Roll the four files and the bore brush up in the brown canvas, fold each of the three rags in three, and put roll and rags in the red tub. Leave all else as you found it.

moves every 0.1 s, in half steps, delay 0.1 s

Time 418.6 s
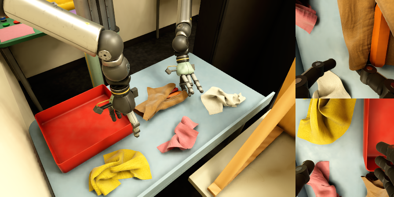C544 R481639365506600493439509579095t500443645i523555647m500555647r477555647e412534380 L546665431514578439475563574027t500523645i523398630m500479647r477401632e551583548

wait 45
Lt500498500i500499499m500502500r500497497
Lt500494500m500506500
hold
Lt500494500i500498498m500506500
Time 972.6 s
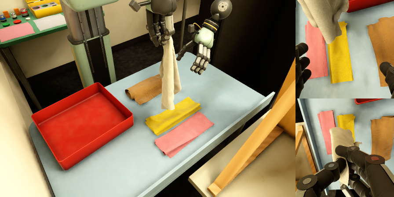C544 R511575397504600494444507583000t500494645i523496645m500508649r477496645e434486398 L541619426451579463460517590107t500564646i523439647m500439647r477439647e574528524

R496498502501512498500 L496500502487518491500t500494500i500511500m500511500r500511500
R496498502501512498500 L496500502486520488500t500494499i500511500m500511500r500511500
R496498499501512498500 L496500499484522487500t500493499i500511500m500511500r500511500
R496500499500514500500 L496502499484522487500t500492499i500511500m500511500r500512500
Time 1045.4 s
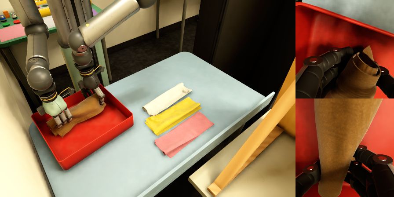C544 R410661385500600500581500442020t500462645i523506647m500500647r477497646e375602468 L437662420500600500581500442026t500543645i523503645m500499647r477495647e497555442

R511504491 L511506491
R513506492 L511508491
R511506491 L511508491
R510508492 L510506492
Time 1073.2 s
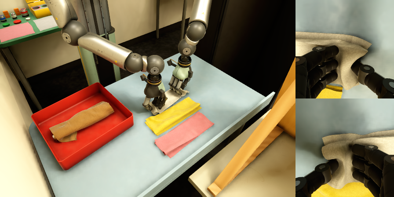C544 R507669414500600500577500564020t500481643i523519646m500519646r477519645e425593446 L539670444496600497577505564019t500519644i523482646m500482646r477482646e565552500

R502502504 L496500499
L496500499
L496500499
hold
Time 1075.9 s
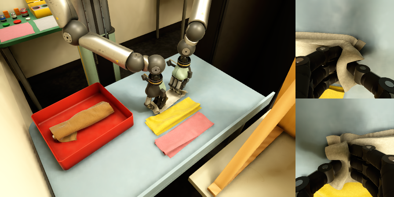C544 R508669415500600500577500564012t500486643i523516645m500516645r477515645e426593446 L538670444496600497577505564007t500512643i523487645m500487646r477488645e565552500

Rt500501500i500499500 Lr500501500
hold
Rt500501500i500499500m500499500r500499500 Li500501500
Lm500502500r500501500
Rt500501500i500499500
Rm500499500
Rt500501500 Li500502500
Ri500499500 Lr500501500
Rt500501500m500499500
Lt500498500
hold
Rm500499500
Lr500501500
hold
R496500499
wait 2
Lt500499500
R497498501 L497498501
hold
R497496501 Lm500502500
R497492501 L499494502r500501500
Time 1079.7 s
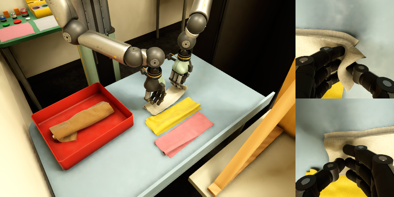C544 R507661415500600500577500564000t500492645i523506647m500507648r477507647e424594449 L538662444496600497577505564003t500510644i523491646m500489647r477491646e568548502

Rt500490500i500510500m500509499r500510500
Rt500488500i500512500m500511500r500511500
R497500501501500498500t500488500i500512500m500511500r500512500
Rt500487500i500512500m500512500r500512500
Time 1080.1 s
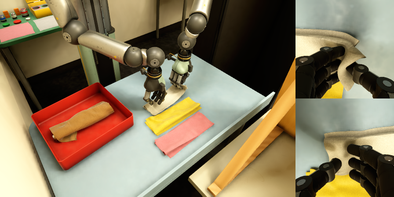C544 R507661415500600500577500564013t500484645i523514647m500515647r477515647e424594449 L538662444496600497577505564003t500510644i523491646m500489647r477491646e568548502

R500500500t500487500i500512500m500512500r500512500
R500500500501500498500i500509500m500509500r500509500
R498502499m500506500
R497502501
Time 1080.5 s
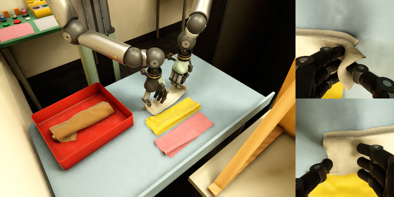C544 R507662415500600501577499564037t500472646i523527647m500527647r477527647e425594449 L538662444496600497577505564003t500510644i523491646m500489647r477491646e568548502

R497502501499500497500
R500502500
R500502500501498498500
R498502499
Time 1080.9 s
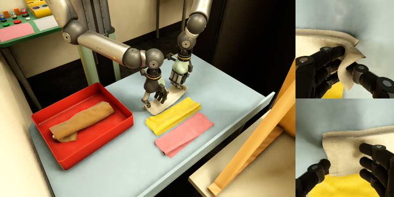C544 R507663415502600501577498564045t500468645i523531647m500531647r477531647e424594449 L538662444496600497577505564003t500510644i523491646m500489647r477491646e568548502

R498504499501500498500
R498504499
R497504501
R497508501
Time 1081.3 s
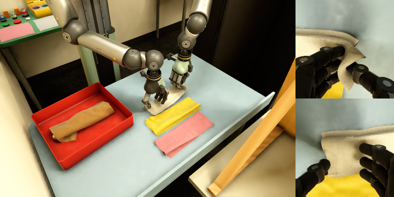C544 R507664415503600502577497564045t500468645i523531647m500531647r477531647e424594449 L538662444496600497577505564003t500510644i523491646m500489647r477491646e568548502

R498512499
R499516497
R498518499
R497516501
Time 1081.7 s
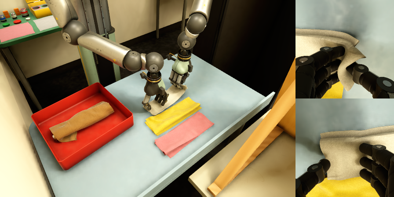C544 R507667414503600502577497564045t500468645i523531647m500531647r477531647e425594448 L538662444496600497577505564003t500510644i523491646m500489647r477491646e568548502

R497512501
hold
R497502501t500499500
hold
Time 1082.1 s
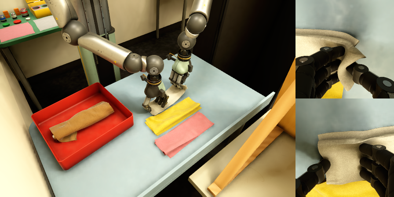C544 R508669414503600502577497564045t500468645i523530647m500531647r477531647e425593447 L538662444496600497577505564003t500510644i523491646m500489647r477491646e568548502

hold
Rt500501500i500499500m500498500r500498500
R499502502t500502500i500498500
R499502502501500498500i500499500m500499500r500499500
R499502504502500497500t500505499i500497499m500498499r500498499
R499502504t500509498i500495499m500496499r500496499
R499502504502500497500t500509498i500495499m500496499r500496499
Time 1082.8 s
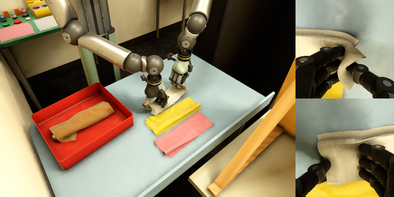C544 R508669414504600502577496564042t500469645i523529647m500529647r477529646e425593447 L538662444496600497577505564003t500510644i523491646m500489647r477491646e568548502

R501502506503500495500t500508499i500496500m500496500r500496500
R501500506t500506499i500496500m500496500r500496500
R502500504502500497500i500496500m500496500r500496500
R502500504502500497500t500504500i500496500m500496500r500496500
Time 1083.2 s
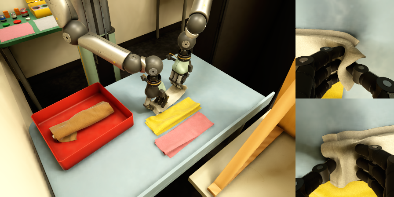C544 R509669415506600504577493564028t500479643i523524646m500525646r477525646e425594448 L538662444496600497577505564003t500510644i523491646m500489647r477491646e568548502

R501500503503500495500t500504500i500496500m500496500r500496500
R501500503t500504500
R501500503503500495500t500504500i500497500m500497500r500497500
R502500504503498495500t500503500i500497500m500497500r500497500
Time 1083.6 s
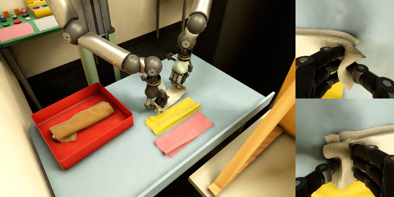C544 R509669415508600506577490563019t500483643i523519646m500520646r477520646e425594448 L538662444496600497577505564003t500510644i523491646m500489647r477491646e568548502

R502500504503498495500t500503500i500496500m500497500r500497500
R501500503503500495500t500503500m500497500r500497500
R501500503503502495500i500497499m500497499r500497499
R499500504503500495500t500503500i500497499m500497500r500497500
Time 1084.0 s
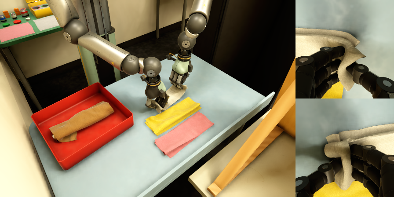C544 R510669416512599508576486564012t500487642i523516646m500517646r477517646e425594450 L538662444496600497577505564003t500510644i523491646m500489647r477491646e568548502

Rm500497500r500497500
R499500502501500498500i500497500m500497500
Rt500502500r500497500
Rm500497499
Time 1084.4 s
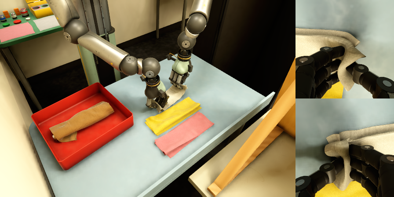C544 R511669416514599510576483563008t500489642i523513645m500515646r477514646e425594451 L538662444496600497577505564003t500510644i523491646m500489647r477491646e568548502

Rt500503499i500497499m500496499
Rr500498499
hold
Rt500502500i500499500
Rt500501500r500499500
Rm500497499
Rt500501500
hold
Rm500497500
R497500501
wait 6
Rt500502500i500498500m500497499
Rr500498500e504496486
Rt500503500m500496499
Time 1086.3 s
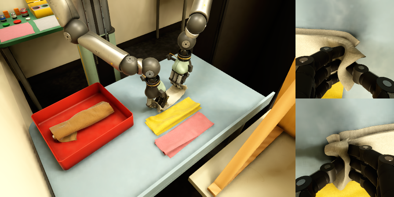C544 R511669417514598510575483563007t500490643i523511646m500514647r477512646e425594451 L538662444496600497577505564003t500510644i523491646m500489647r477491646e568548502

Rt500503499e503496481
Ri500498499r500498499
Rt500504499i500497499m500495499
hold
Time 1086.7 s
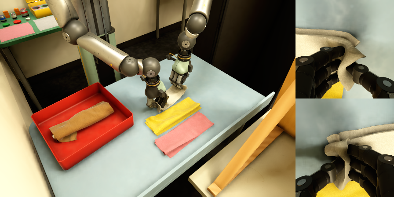C544 R511669416514598510576483563006t500490643i523511646m500514647r477511646e425593448 L538662444496600497577505564003t500510644i523491646m500489647r477491646e568548502

hold
Rr500498500
R497500501
hold
Rm500495498r500497499
R497500501
hold
R497498501
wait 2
R497498501
R498496499
R497494501
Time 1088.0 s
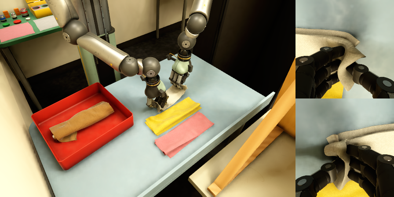C544 R511669416514599510576483563005t500490643i523510646m500514647r477510646e425594448 L538662444496600497577505564003t500510644i523491646m500489647r477491646e568548502

R496490502
R497484505
R497480505
R494478506
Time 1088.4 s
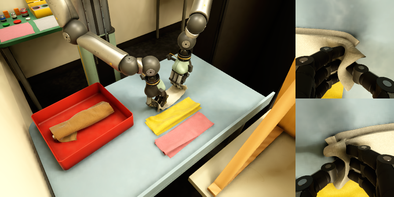C544 R510667417514598510575483563005t500490643i523510645m500514647r477510646e425594449 L538662444496600497577505564003t500510644i523491646m500489647r477491646e568548502

R494478506
R494480506
R495484504
R495490504
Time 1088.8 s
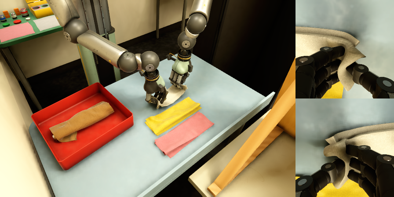C544 R510663418514598510575483563005t500490643i523510645m500514647r477510646e424594452 L538662444496600497577505564003t500510644i523491646m500489647r477491646e568548502

hold
R497498501
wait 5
R496500499
hold
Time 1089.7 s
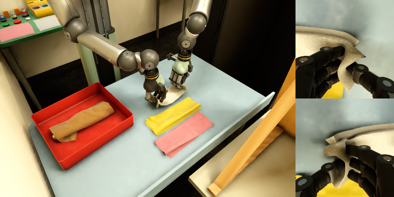C544 R509661418514599510576483563005t500490643i523510645m500514647r477510646e424594453 L538662444496600497577505564003t500510644i523491646m500489647r477491646e568548502

hold
hold
Lt500497499r500501499
Re506496480
Rt500503499r500499500e507494464 Lm500504499
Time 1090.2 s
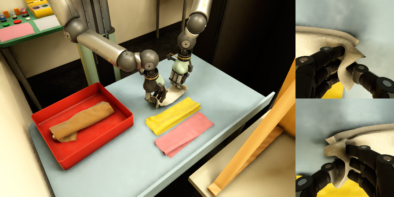C544 R509662418514599510576483563005t500490643i523510645m500514647r477510646e424594453 L538662444496600497577505564003t500510644i523491646m500489647r477491646e568548502

Ri500499500e508492459 Lr500501500
R498498499e509490458
Re507488454
Re504486450 Lt500496499
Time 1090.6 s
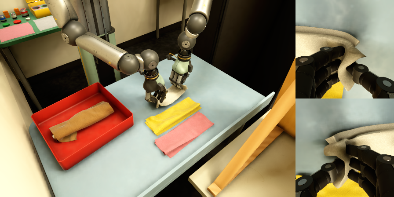C544 R509662418514599510576483563005t500490643i523510646m500514647r477510646e425593446 L538662444496600497577505564003t500510644i523491646m500489647r477491646e568548502

Re504484447
R498498499e503482445 Li500501500
Re503480445 Li500502499r500502499
Re501478443
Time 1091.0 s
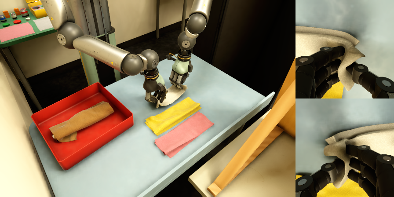C544 R509662418514599510576483563005t500490643i523510646m500514647r477510646e425590435 L538662444496600497577505564003t500510644i523491646m500489647r477491646e568548502

Re501476443
Re501472443 Lr500502500
Re503470445
R498496499e505468446
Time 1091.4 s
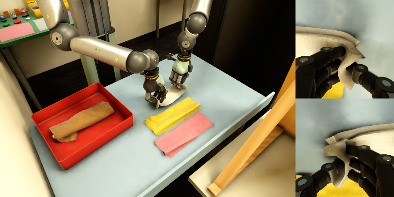C544 R509662418514599510576483563005t500490643i523510646m500514647r477510646e424585423 L538662444496600497577505564003t500510644i523492646m500489647r477492646e568548502

Re507466449
Re509462453
Re511460454 Lt500496498
Re513460456
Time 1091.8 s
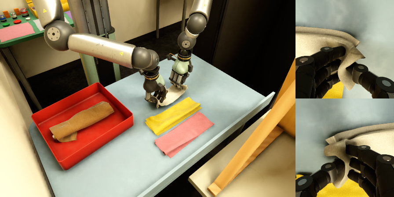C544 R509662418514599510576483563005t500490643i523510646m500514647r477510646e425578412 L538662444496600497577505564003t500510644i523492646m500489647r477492646e568548502

Re515458459
Re517456463
Re520454466
Re522454467
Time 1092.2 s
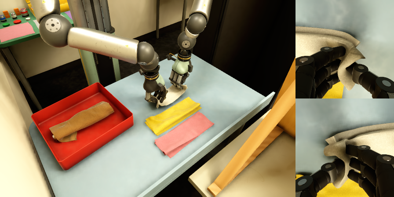C544 R509662418514599510576483563005t500490643i523510646m500514647r477510646e428570404 L538662444496600497577505564003t500510644i523492646m500489647r477492646e568548502

Re523454472
Re525452476
R499498502501500498500e529450478
R497494501e528452480 L497494501
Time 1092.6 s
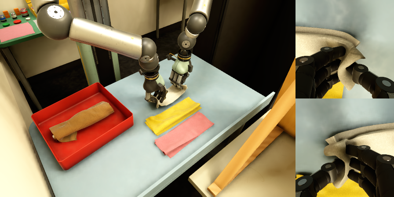C544 R509662418514598510575483563005t500490643i523510646m500514647r477510646e433560397 L538662444496600497577505564003t500510644i523492646m500489647r477492646e568548502

R491478496499500502500e514462483 L491480499
R482460495497500505500e501472484 L484460495
R471442490494500508500e491468477 L475440491499500502500
R464428486494500508500m500496499e487462472 L467428485
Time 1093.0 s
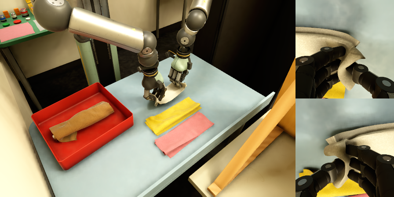C544 R507656417512599509576485563005t500490643i523510646m500514647r477510646e435551393 L536656443496600497577506564003t500510644i523492646m500489647r477492646e569546502

R459432482493498507500 L463432483
R456444480494498508500 L460444481
R452462475496500507500 L456462476
R449476471497500505500 L449476471
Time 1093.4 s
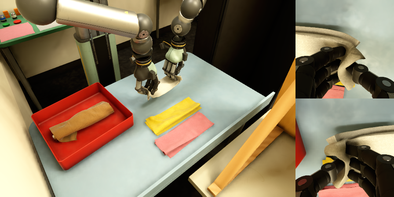C544 R498643413506600504576493564005t500490643i523510646m500514647r477510646e430543386 L528643439495600496577506564003t500510644i523492646m500489647r477492646e570542498

R442482464497500505500 L441480466
R436482460497500505500 L436482460
R431484459497498505500 L434486459
R434486459e447478482 L434486459e458500444
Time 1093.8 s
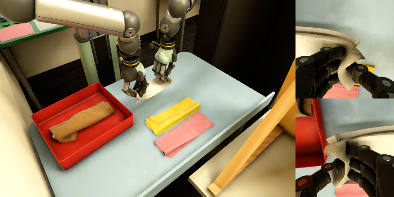C544 R485639405503600502576497565005t500490643i523510646m500514647r477510646e420539382 L515639431495600496577506564003t500510644i523492646m500489647r477492646e564542488

R441490463498500503500 L441488463e461498450
R449490469498500503500 L449490469e462498456
R464494478 L464494478499498502500e472496467
R477494487 L476494486e482490476
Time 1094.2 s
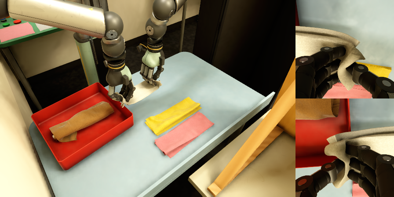C544 R473637396501600500576499565005t500490643i523510646m500514647r477510646e409535379 L503637423495600496577506564003t500510644i523492646m500489647r477492646e555542477

R491496496501500503500 Le492492487
R499498502 L499498502
hold
hold
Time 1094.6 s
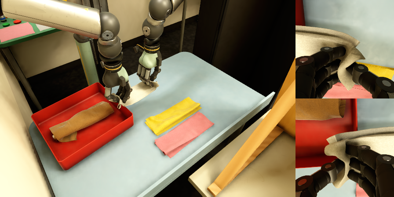C544 R471637395500600501576500565005t500490643i523510646m500514647r477510646e406534378 L501637421494600496576507564003t500510644i523492646m500489647r477492646e553541474

R499498502
R499498502498500499500
R500498500495500497500 L500498500498500499500
R501500498490500493500 L502500497497500498500
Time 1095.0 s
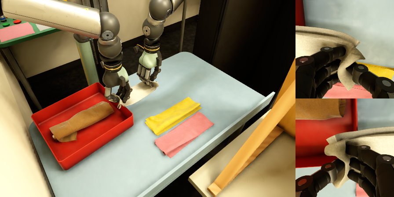C544 R471637395500600500576500565005t500490643i523510646m500514647r477510646e406534378 L501637421494600496576507564003t500510644i523492646m500489647r477492646e553541474

R502500494483500489500 L504500493494500494500
R504502491478500483500 L504500491493500493500
R505502489473500480500 L503500488490500493500
R505502489471500478500 L506500487488498492500
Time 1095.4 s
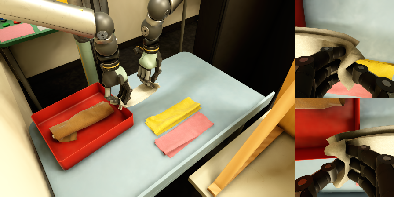C544 R472637393510599486576501565005t500490643i523510646m500514647r477510646e402535378 L502637419498600491576507564003t500510644i523492646m500489647r477492646e552541473

R506500492476500482500 L507500490490498493500
R504500493483500486500 L504500493493500496500
R502500497488500492500 L502500497495500497500
hold
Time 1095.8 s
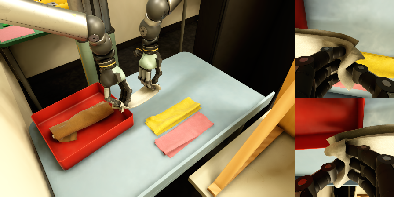C544 R473638390522593471576502565005t500490643i523509646m500514647r477510646e397537379 L503638416502599485576508564003t500510644i523492646m500489647r477492646e552541473

R501498503498500499500 L501500503500500500500
L499498504
hold
hold
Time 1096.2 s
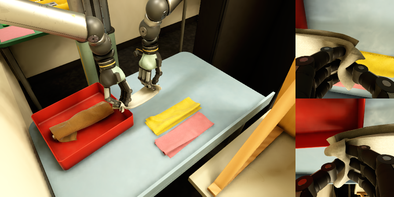C544 R473638390522593470576502565005t500490643i523509646m500514647r477510646e396538379 L503638416503599485576508564003t500510644i523492646m500489647r477492646e552541473

hold
R501498503
R502498504
hold
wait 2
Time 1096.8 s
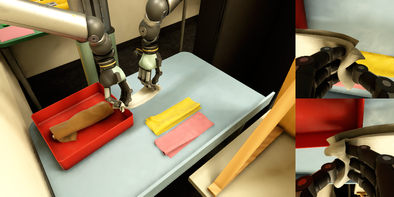C544 R473638390522593470576502565005t500490643i523509646m500514647r477510646e396538379 L503638416503599485576508564003t500510644i523492646m500489647r477492646e552541473

hold
Re492514504
Re477536513
Re468552522
Re468556527
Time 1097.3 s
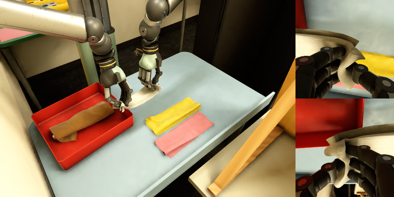C544 R473638390522593470576502565005t500490643i523509646m500514647r477510646e394541381 L503638416503599485576508564003t500510644i523492646m500489647r477492646e552541473

Re470558531
Re473556533
Re478556536
Re481556540
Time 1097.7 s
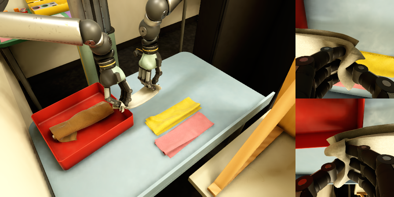C544 R473638390522593470576502565005t500490643i523509646m500514647r477510646e387554387 L503638416503599485576508564003t500510644i523492646m500489647r477492646e552541473

R499498504e483558544
Re486556546
Re491554549
Re495556554
